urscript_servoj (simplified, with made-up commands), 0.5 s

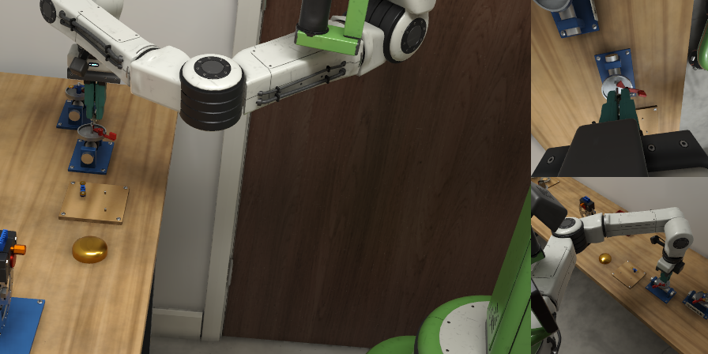R joints -55 82 84 89 -82 -96 45, 831 76 104, 0 0 -100, -98 -20 0, 7. Torso joints 371. Camera 340 1432 936, 9 -83 -55, -97 -19 12
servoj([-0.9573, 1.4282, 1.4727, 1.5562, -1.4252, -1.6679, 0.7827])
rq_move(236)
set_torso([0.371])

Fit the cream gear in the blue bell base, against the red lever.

servoj([-0.9223, 1.4228, 1.4697, 1.5373, -1.4169, -1.6633, 0.7666])
rq_move(255)
